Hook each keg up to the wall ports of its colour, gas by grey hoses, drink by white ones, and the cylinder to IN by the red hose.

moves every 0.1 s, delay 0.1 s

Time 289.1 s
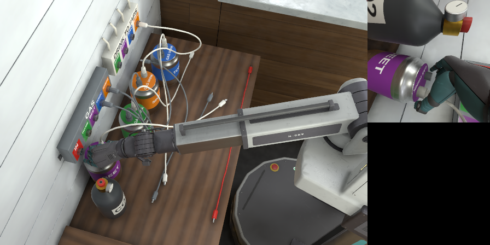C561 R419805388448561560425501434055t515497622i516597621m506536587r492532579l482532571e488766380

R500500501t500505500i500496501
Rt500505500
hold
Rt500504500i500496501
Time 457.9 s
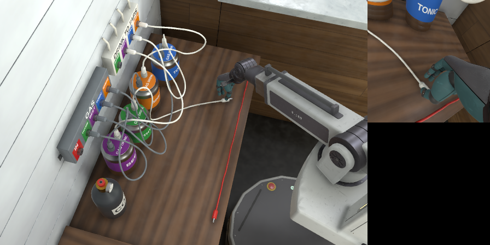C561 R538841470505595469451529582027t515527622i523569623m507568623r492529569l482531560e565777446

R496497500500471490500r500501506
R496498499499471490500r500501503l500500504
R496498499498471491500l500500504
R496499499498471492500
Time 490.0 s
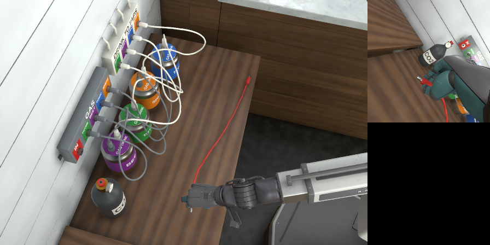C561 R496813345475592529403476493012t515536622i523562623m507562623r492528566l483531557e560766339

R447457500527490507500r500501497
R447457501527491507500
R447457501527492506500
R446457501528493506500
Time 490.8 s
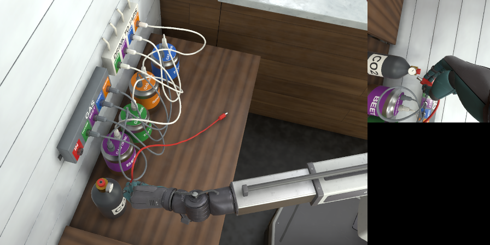C561 R450775347454542578412486455012t515536622i523562623m507562623r492529564l483531557e522752326

R451476504525498502500
R457492506522499500500
R470504507515500499500
R482508506509500499500
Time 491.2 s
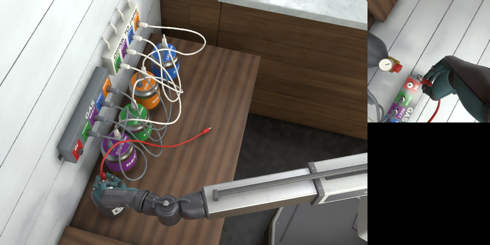C561 R432769349452517586412500452012t516536622i523562623m507562623r492529564l483531557e505753324

Rt501517493i499491498m498490496
R498502502t500513495i499493499m499492497
Ri499492498
hold
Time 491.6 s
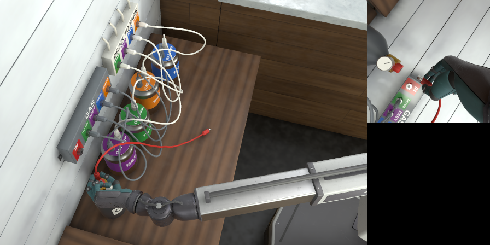C561 R430770350452514587413502452012t515535622i523563623m507562623r492529564l483531557e503755324

hold
hold
hold
R499508504501500499500
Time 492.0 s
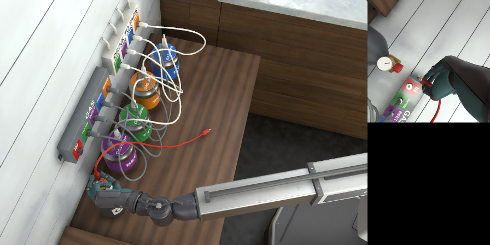C561 R430770350452514587413502451012t515535622i523562623m507562623r492529564l483531557e503755325

R497517506
R497522507501500499500
R497521506
R499517504
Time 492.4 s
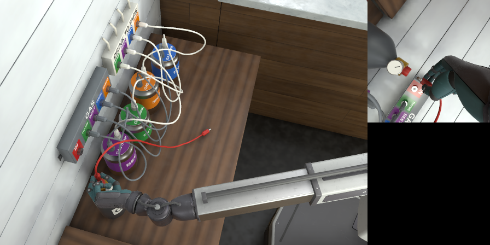C561 R429778352452513587413504452012t515535622i523562623m507562623r492529564l483531557e501762326

R500510503
R500504502t500515494
Rt500514495
hold
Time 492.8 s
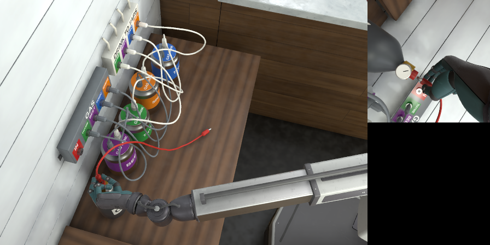C561 R429781353452513587413504452012t515535622i524562623m507562623r492529564l483531557e501765327

hold
R499500501501500500500
R499501502502500501500
R499503502
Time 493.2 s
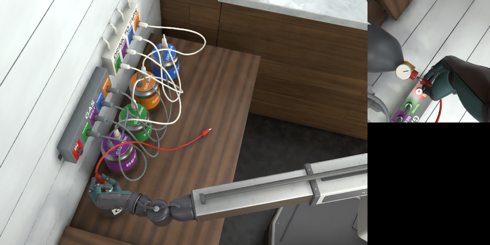C561 R429781353452512587413504452012t515535622i523562623m507562623r492529564l483531557e501765326

R500504501
R500504501
R500504501
Rt501516493m499491496
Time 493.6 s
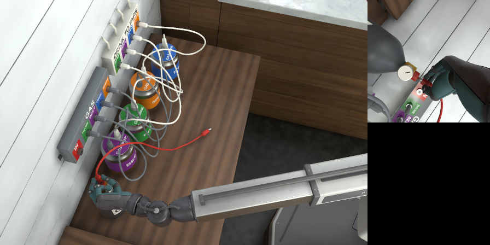C561 R429782353452511587413504452012t514535622i523562623m507562623r492529564l483531557e501767326

Rt502518493i499491498m499490496
R500502502t504520491i499490497m499489495
hold
hold
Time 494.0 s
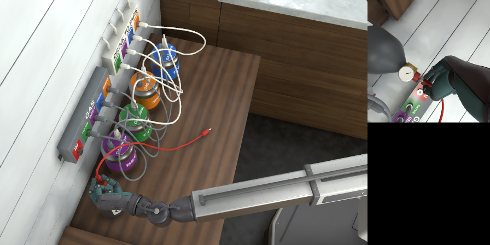C561 R429783353452511587413504452012t513535621i524562623m506561623r492529564l483531557e501767326

hold
R500497502
R500494502500500499500
R500493501498500497500t504517493i499491498m499491496
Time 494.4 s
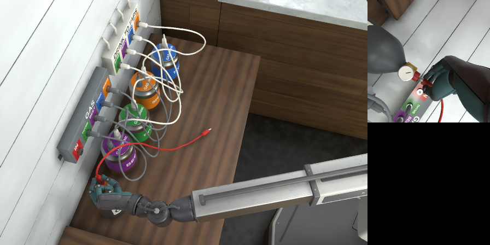C561 R429782353452511587413505452012t514535621i524562622m506561623r492529564l483531557e501766327

R501496500495500495500t503514495i499493498m499493497
R501498500496500496500
Rm500493497
Rt502514495
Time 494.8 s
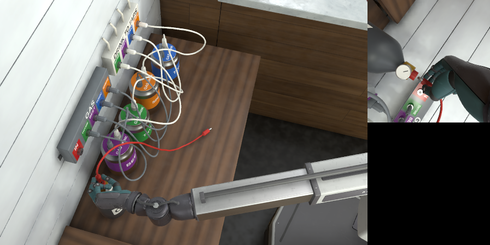C561 R429781352453517587413507451012t515535622i524563622m506561623r492529564l483531557e500762327

hold
R500499501500499499500
R500500502501500497500
R500502502502500496500
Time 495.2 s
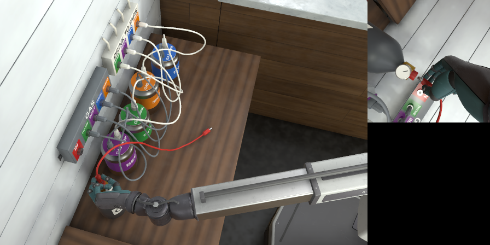C561 R429781353453518586413509451012t515535622i524563622m506561623r492529564l483531557e500762327

R500504501502500497500
R500504501
R500504502
R500504502
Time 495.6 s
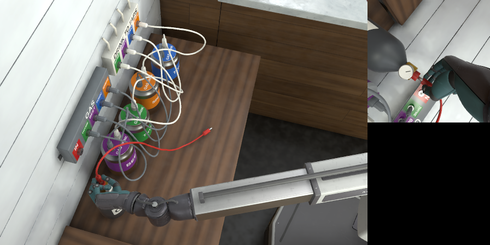C561 R429783353454517587413512451012t515535622i524563622m506561623r492529564l483531557e500762327

R500503501
Rt502516494i498490498m500492497
Rt503519492m500491496
Rt503521491i498488497m499490496
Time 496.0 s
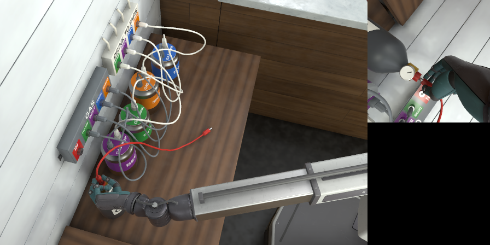C561 R429783352453517587413512451012t514535622i524562623m507561623r492529564l483531557e500763327

hold
R500504502499500501500
R500506502498500501500
R501508503498500501500
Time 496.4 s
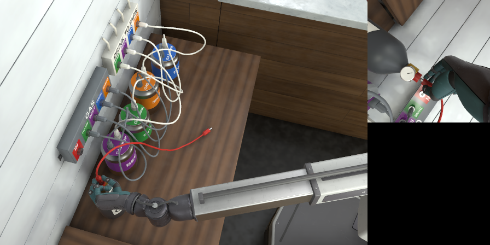C561 R429784352453518587413510451012t514535621i523562623m505561623r492529564l483531557e500764327

R501508503
hold
Rt506520492
hold
hold
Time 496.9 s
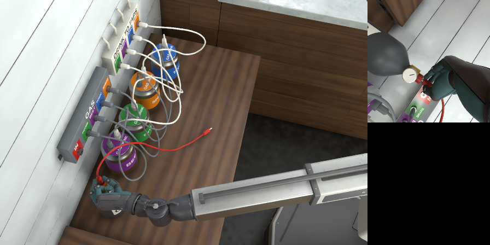C561 R429785352453518586413509451012t513535621i523562623m505561623r492529564l483531557e500765327

R500504503t503511497i499494499m500495498r500500499
R499502503t499500500i500501500m500501500r500500501l501500500
R498501503r499500500l499500500
R498500502t500500499i500501500m500501500r500500499l499500500
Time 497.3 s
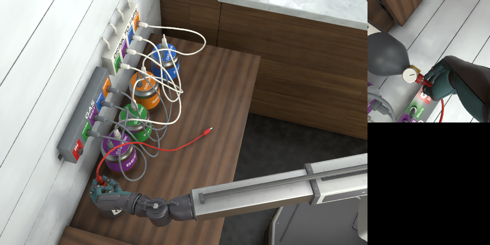C561 R429785353453518586413509451014t512534622i523563623m505562623r492529565l483531556e500765327

R498499502t501500500i500501500m500501500r500500499l500500501
R499497502t501499500i500501500l501500500
R499490503497500504500t500498500i500502500m500503500
R499484503495500508500i500501500m500502500
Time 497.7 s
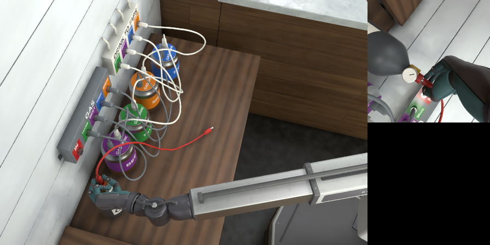C561 R428785353453518586413509451017t513532622i523564623m505563623r492529564l483531556e500764328

R500488503496500507500t500499499
R500495502t501499500r500500503l500500505
R500499501m501501500r499501507
Rr499501505l500501510
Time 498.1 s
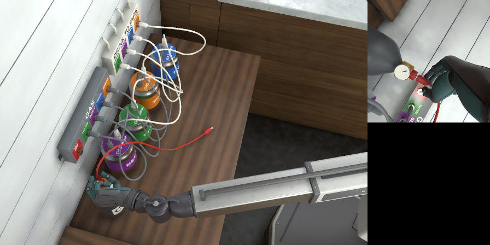C561 R428781354452519586413500451020t513530622i523565623m505565623r492529566l483531558e500763328

Rt501499500i501501500r499500506l500500505
Rr500500505
Rt501504500i501496499m500496500r500502506l500501507
Ri500494499m500495500
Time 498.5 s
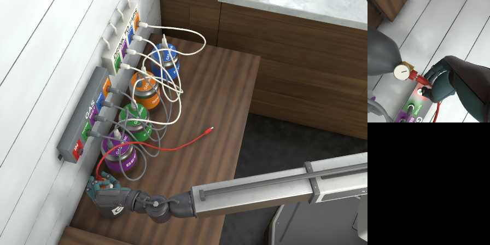C561 R428781354452519586413500451022t514529622i524566623m506566623r492529574l483531565e500763328

Rt501504500i500496500m500495500
Rt500504500i500499500m500495500
Rt500499500i500503500m500495500
Rm500495500
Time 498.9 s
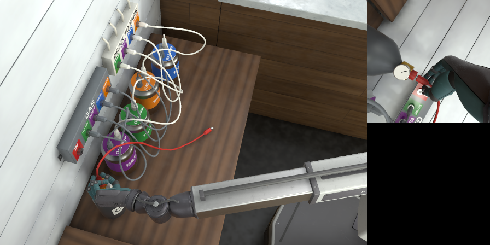C561 R428781354452519586413500451013t515533622i524562623m506559623r492532579l482532570e500763328

Rm500495500
Rm500495500
Rm500494500
Rt501509498i499494499m500496498r500499499
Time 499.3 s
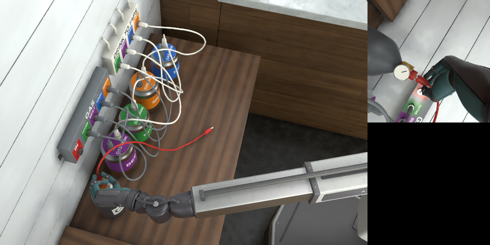C561 R428781353452519586413500451014t515531622i524565623m506554624r492532579l482532570e500763328

Rt503522492i498487497m499490494r500499496l501500498
Rt503526490i498486497m499488493l501499496
Rt504527488i498488496m499487492r500499496l502499496
Rt505531485i498485495m498485491r500499496l502499496
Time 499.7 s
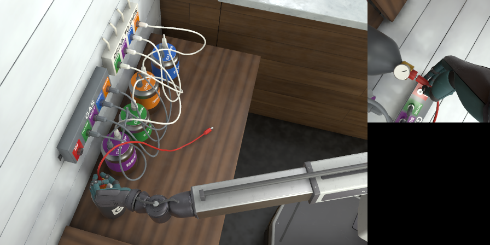C561 R428780354452518586413500451007t514534622i523559622m508553623r492531576l483531567e500763328

Rt505535482i497483494m497482490r500499496l501499496
Rt506534482r500499496l501499496
Rr500499496l501499496
Rr500499496
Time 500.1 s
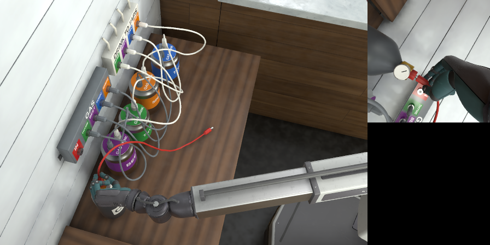C561 R428781354452519586413500451006t514535622i523559622m506552623r492530572l484530562e500763328

R500502501t507536480i497481493m498481489r500499496l500500498
R500503500t508540476i497478492m497479487r500499496
R499505500t509544471i497476490m497477485r500499496l500501499
R499507500t510546469i498474489m497476484r500500496
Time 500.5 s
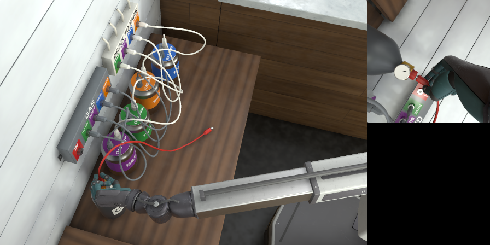C561 R428781353452518586413500451005t513535622i521559622m506551622r492529568l484529559e500763328

R499510501m497476484l500501499
R499512501t510547468m497475484r500500497l500501499
R499512502
R500510501
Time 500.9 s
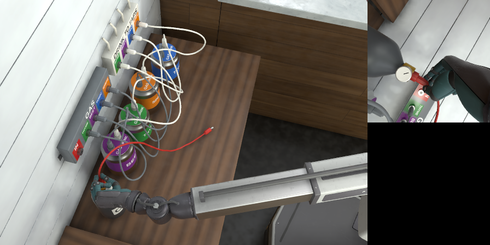C561 R428782353452518586413500451005t512535622i523558622m506550623r492528565l483531557e500765328

hold
R499506502
R500502502
R500501502i496474488m497475483r499501498
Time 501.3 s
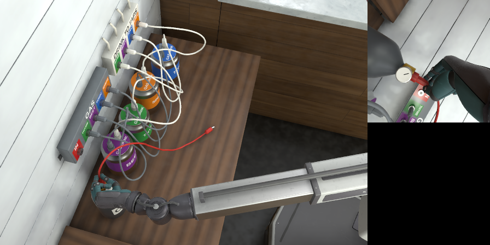C561 R428782353452518586413500451004t512535622i523558622m506550623r492528565l483531557e500765328

R500501502
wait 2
R500500503t510544472i497478491m497479486r499500500l500500502
Rt506526487i499490496m499494494r500500504
R500499502t503502498i501505500m500512499r500501510l500500509
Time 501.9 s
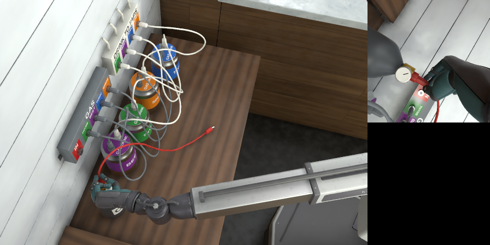C561 R428782353452518586413500451004t512535622i522558622m506550623r492529565l482531557e500764328

R500499502t503492500i501510501m500517500r500501508l500501512
Rt503490500i500510501m501518500
R500499501t502490501m500510501r500501503
R501498499t500496500i500502500m500503500r500501503
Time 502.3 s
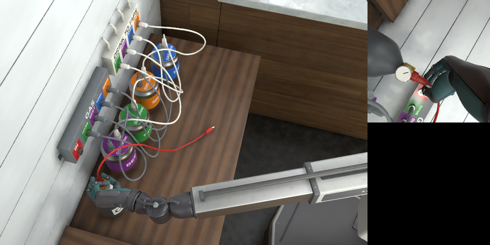C561 R428782353452519586413500451026t515528621i523568623m506568622r492530574l482531568e500764328

R503497496t500500501r500501503l500501502
R506497492m500499500l500501502
R507496490t500501500
R507496490
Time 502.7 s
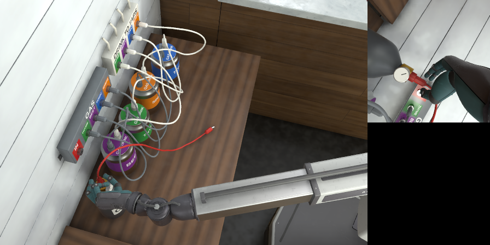C561 R429781350452519586413500451028t515526622i523569623m506569623r492531578l482532570e502763325

R506496492
R503498495
R501499499
hold
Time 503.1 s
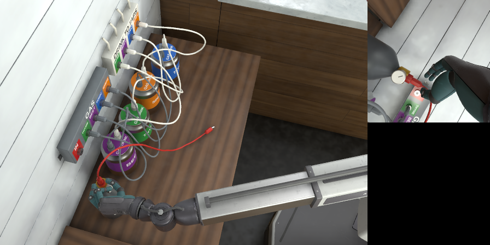C561 R431780347452519586413500451028t515526622i523569623m506569623r492531578l482532570e504762323

hold
hold
R503498495500499500500t500498500i500503500m500502500
R509497490t500494500i500506500m500506500
R521500491501500497500i500506500
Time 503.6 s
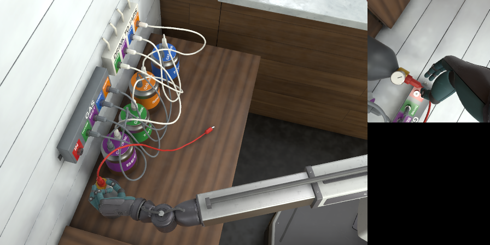C561 R433779345451518585413500450032t515524622i523571623m506571623r492531578l482532570e506761321

R532505497503503493500
R542512511505507487500
R547519524506511481500
R550523532505512477500
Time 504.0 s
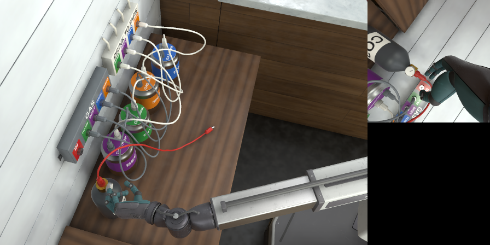C561 R450784348462520590411518458040t515520622i523575623m506575623r492531578l482532570e517760320

R551523533504510475500
R552523534503508474500
R552523534501507473500
R552523535499506472500
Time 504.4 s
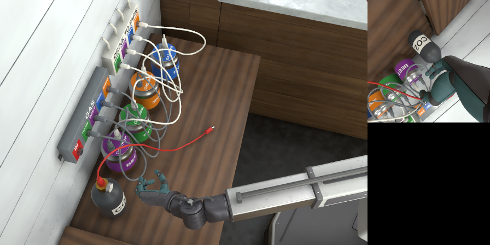C561 R470792360479525594418548469040t515520622i523575623m506575623r492531578l482532570e524759325

R552523534497504471500
R551523535495502471500
R551523534492501471500
R551522534490500471500
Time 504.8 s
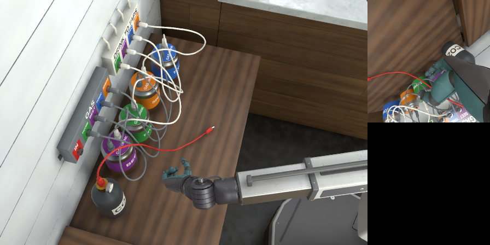C561 R495804375496537593446578467040t515520622i523575623m506575623r492531578l482532570e533757340

R550521534488499472500
R549521534485498474500
R549521534482497476500
R548520534480496478500
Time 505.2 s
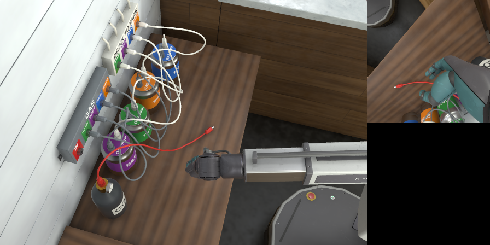C561 R517813388509555583479583448040t515520622i523575623m506575623r492531578l482532570e539758360

R547519534479496480500
R548520534477495484500
R549520535474495488500
R545518533474496489500
